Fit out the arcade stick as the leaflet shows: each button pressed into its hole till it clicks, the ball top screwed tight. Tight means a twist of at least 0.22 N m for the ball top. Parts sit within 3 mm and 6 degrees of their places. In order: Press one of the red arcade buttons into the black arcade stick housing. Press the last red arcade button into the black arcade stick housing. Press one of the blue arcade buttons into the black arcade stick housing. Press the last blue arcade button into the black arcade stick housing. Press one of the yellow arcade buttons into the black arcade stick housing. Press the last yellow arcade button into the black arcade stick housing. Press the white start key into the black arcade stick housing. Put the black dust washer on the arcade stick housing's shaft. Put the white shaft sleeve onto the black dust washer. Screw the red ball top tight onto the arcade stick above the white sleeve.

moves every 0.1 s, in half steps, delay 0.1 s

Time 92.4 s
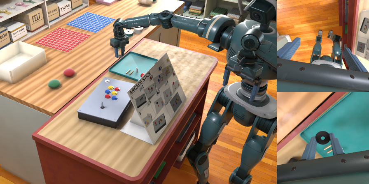C537 R471760680500600500580500559034e540686658 L595677480499600500435500576110e656654448

B561525502
B561525501
B557524501
B551521501
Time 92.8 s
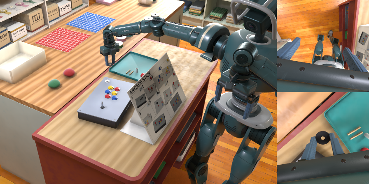C537 R458760655500600500580500560034e527686633 L583677455499600500434500575110e644654423

B544518501
B535514501
B524510501
B512505500
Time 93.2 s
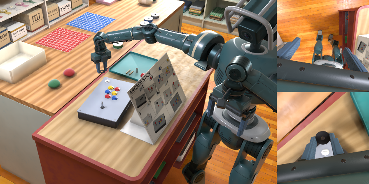C537 R448760635500600500580500560034e517686614 L573678436499600500434500575110e634654405

hold
hold
hold
hold
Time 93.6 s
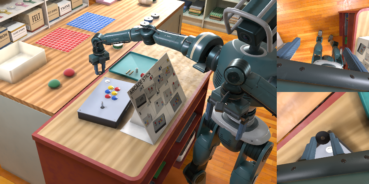C537 R447760633500600500580500560034e516686611 L572677434499600500434500575110e633654402

hold
hold
hold
R502488486
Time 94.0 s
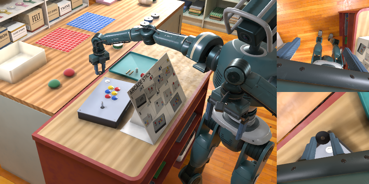C537 R447760633500600500580500560034e516686611 L572677433499600500434500575110e633654402

R507478467
R512474442
R514476421
R514480405
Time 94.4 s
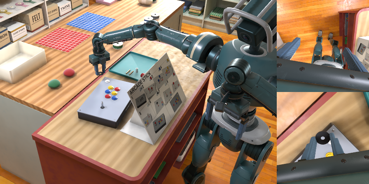C537 R448756624499600501580500560034e519681615 L572677433499600500434500575110e633654402

R515484398
R517488395
R516488393
R517492395
